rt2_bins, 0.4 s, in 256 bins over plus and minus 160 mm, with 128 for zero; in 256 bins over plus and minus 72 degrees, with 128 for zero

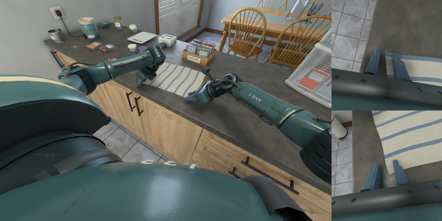R 530 218 17, 0 73 -69, 100 -1 0, 28. L 491 489 16, 0 55 -83, 100 2 1, 28. Camera 90 43 442, 54 38 -75, 58 -81 0

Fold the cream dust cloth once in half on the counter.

0 129 128 129 129 128 128 212 129 128 129 128 127 128 213
